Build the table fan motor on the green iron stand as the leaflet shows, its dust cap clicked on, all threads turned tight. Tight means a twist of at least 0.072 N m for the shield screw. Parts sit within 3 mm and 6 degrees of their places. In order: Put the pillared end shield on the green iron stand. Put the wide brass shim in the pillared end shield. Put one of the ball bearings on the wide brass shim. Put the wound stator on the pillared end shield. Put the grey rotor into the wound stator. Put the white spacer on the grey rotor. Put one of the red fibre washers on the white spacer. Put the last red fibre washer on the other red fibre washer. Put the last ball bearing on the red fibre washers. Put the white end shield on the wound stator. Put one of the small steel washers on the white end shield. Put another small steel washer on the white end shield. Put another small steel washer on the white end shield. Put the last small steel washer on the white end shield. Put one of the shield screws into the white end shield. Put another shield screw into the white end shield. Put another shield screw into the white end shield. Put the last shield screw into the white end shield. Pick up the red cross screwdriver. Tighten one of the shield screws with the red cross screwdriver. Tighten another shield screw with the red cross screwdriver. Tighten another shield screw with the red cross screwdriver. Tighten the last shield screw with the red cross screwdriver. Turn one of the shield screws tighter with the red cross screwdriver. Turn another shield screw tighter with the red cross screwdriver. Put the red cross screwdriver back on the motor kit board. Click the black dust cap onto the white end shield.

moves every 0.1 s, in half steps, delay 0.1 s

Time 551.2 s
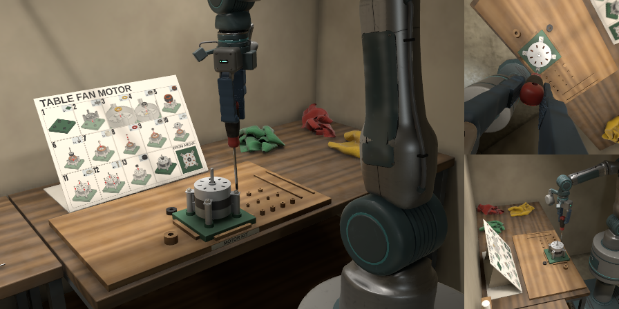C521 R499584518502600500523499597031e553502442

R485496495500376500500
R487498492501374502500
R489498487501374502500
R492498484500374500500
R494496483500374500500
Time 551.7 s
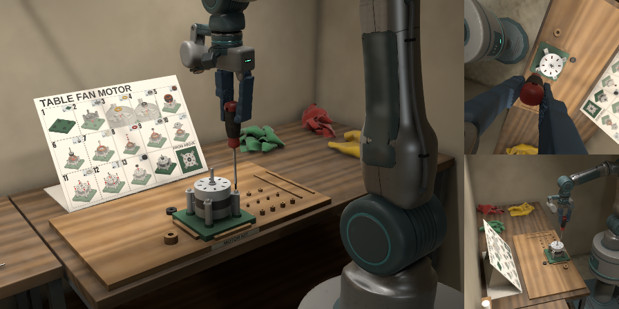C521 R495584516500600502424499565031e553502441

R498498484497374499500
R502498482497376499500
R505498483500376500500
R507496485500374500500
R512496485500374500500
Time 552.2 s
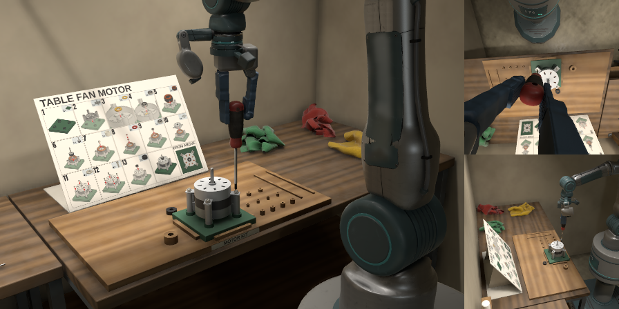C521 R495584512498600501412499452031e555502438

R515498488499374498500
R516498492499374498500
R518498496499374498500
R516498498500374500500
R518498502500374500500
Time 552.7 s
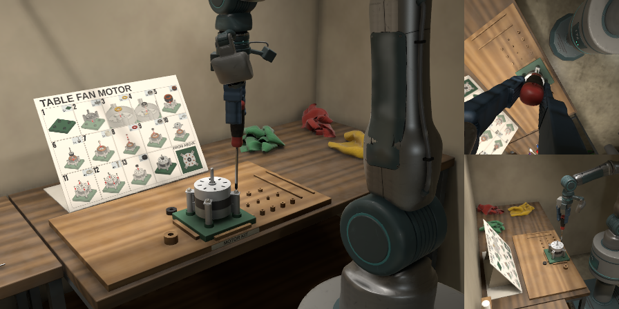C521 R498584511499600499492499400031e556502437

R517496505502374499500
R513496508502374499500
R510498511502374499500
R509498514501374497500
R505498515502374499500
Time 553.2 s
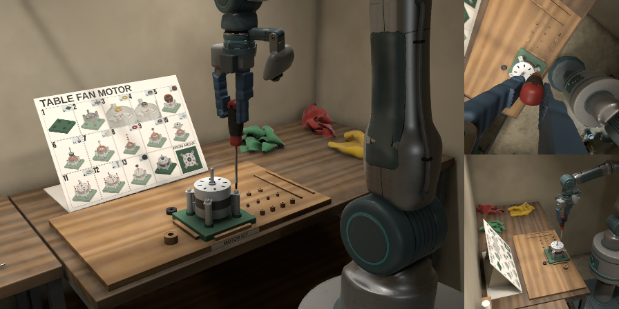C521 R501584513500600498585499448031e556502437

R501498515500374500500
R498498513500382500500
R498496507500422500500
hold
R501498497501494502500
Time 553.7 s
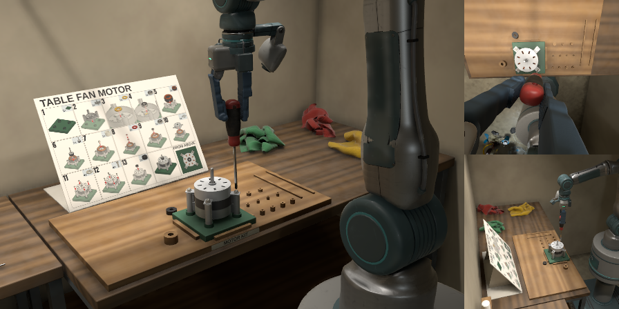C521 R501584516502600499594499533031e554502440

hold
R502498499
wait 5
R501500497
R501504497
R501508497
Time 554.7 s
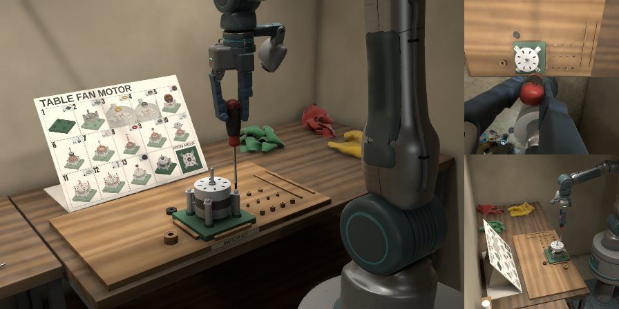C521 R501584516501600499594499534031e554502440

R501512497499506498500
R501508491500548500500
R503508486500594500500
R501508480500622500500
R498508482498626501500
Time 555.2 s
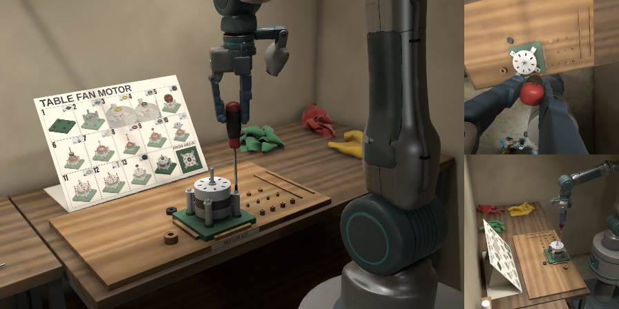C521 R502585515501600499600499504031e555502439

R493508481498628501500
R492508484498620501500
R493506487498578501500
R497506492499534503500
R501506496
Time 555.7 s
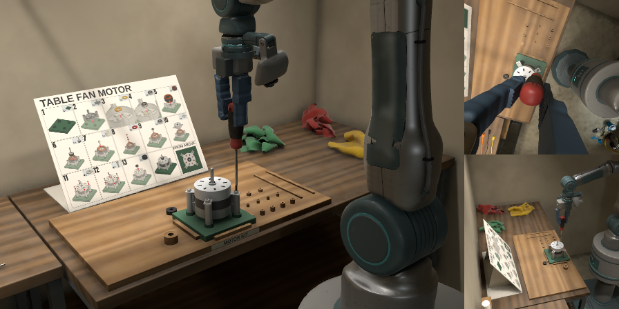C521 R500585512500600500559500420031e556502437

hold
hold
R495506493498552501500
R488506491498592501500
R491506493498578501500
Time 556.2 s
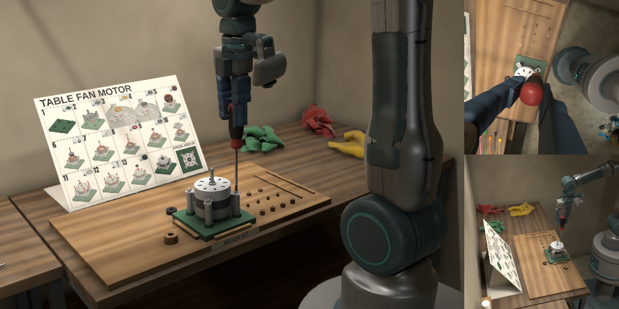C521 R500585511500600500539500408031e556502437

R496506495497534503500
R501506496497510503500
hold
hold
hold
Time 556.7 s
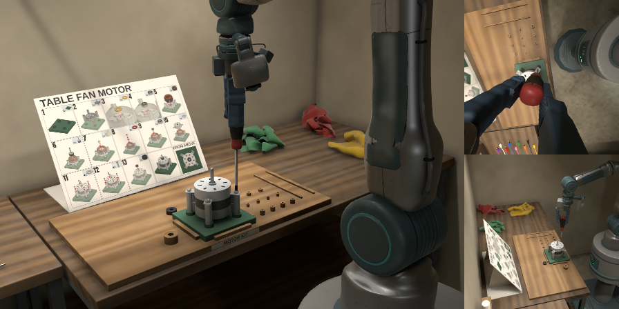C521 R499585511499600500517500401031e556502437

R494506496498552501500
R490506495498592501500
R490506497498578501500
R497504497497536503500
hold
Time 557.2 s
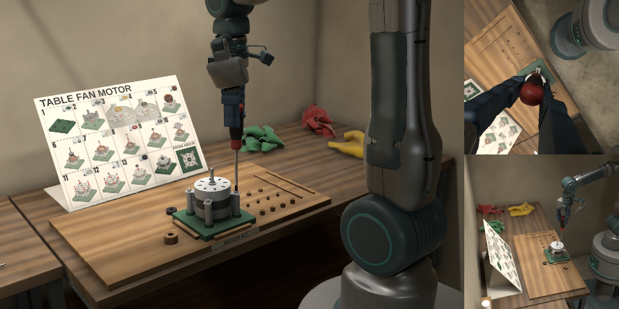C521 R497585511499600501474501404031e555502437

hold
hold
R496504499498552501500
R490504501499592503500
R492504501499580503500
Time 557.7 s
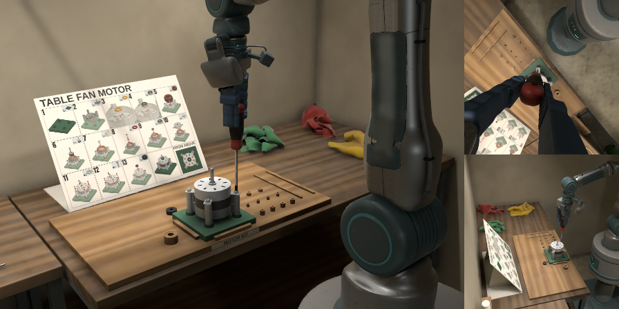C521 R496585511499600501446501416031e555502438

hold
hold
hold
R501504497498498501500
R501504496498492501500
R501498496498492501500
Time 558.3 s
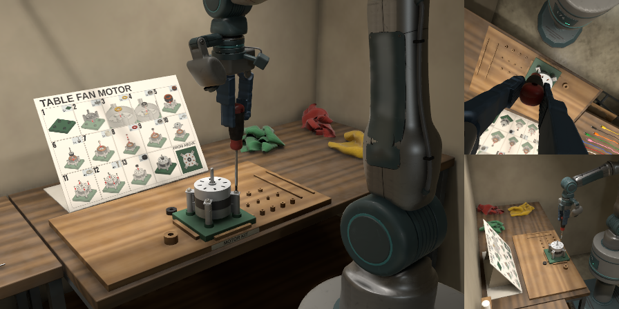C521 R496585511499600501436501423031e555502438

R502490495498492501500
R505486496498480501500
R508484493498462501500
R510490492498446501500
R510494488500438500500
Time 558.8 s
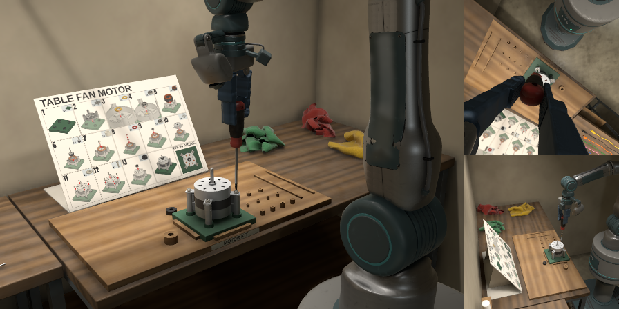C521 R496584510499600500453499412031e556502437

R508498480500436500500
R503498473502434499500
R497498467499434498500
R489498464499434498500
R477498466500434500500
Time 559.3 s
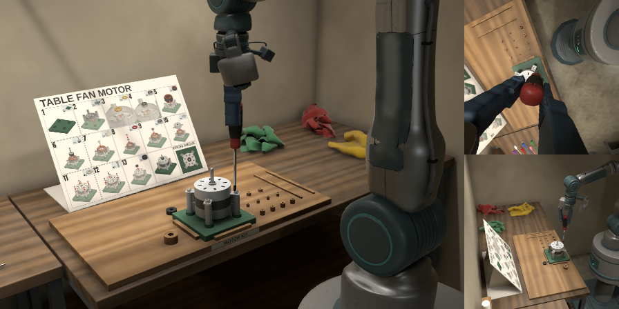C521 R497583506499600499502500400031e558501434

R468496469500434500500
R458496479500434500500
R451498488498434501500
R448498504498434501500
R448498516500436500500
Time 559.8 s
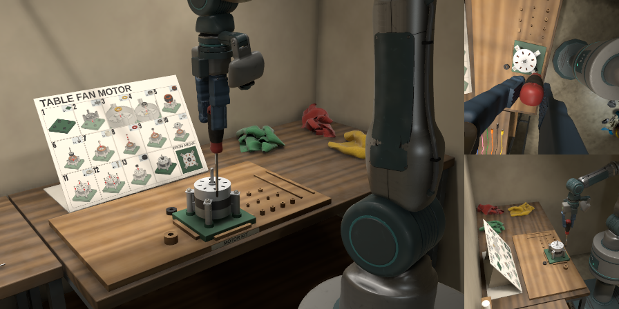C521 R488583499500600499557499418031e556502435

R454498531500436500500
R459498540501434502500
R469498549501434502500
R480496552501434502500
R490496550500434500500
